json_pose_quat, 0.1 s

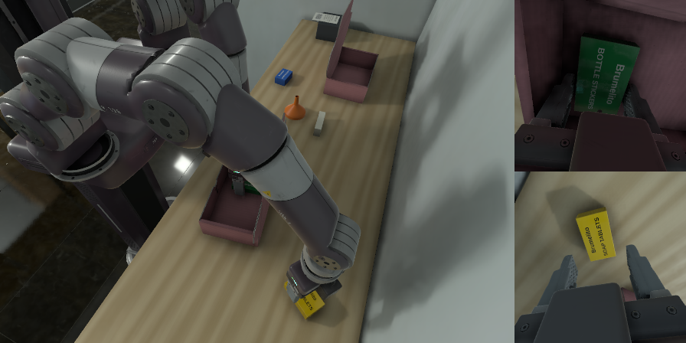R 530 -262 108, -1 0 -100, -72 -69 1, 65. L 309 10 17, 0 0 -100, 1 -100 0, 64. Base. Camera 470 -452 714, -15 58 -80, 97 26 0
{"right": {"position": [0.530, -0.262, 0.108], "rotation": [0.001, 0.920, -0.391, -0.006], "gripper": 0.065}, "left": {"position": [0.309, 0.010, 0.017], "rotation": [0.000, 1.000, 0.005, 0.002], "gripper": 0.064}, "base": [0.000, 0.000, 0.000]}

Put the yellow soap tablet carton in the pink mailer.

{"right": {"position": [0.534, -0.261, 0.069], "rotation": [-0.001, 0.917, -0.399, 0.003], "gripper": 0.068}, "left": {"position": [0.309, 0.010, 0.022], "gripper": 0.069}}
